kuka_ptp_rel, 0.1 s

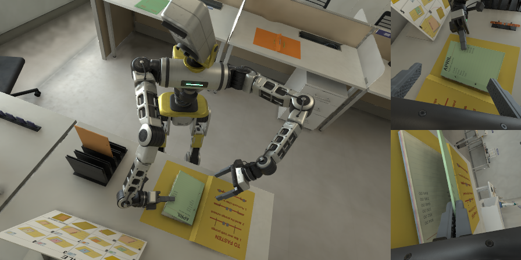R joints 78 -11 140 53 113 100 131, 495 -80 66, -5 95 -30, 14 31 94, 3. L joints 110 43 -126 94 -28 38 -97, 501 96 236, 11 -73 -68, -93 17 -33, 110. Torso joints 462. Base. Camera 807 -174 1064, -56 19 -80, 9 98 17

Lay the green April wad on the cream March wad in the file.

R: PTP_REL {A1 -0.16, A2 0.00, A3 -0.15, A4 -0.24, A5 0.18, A6 -0.03, A7 0.12}
R: GRIP(0.0)
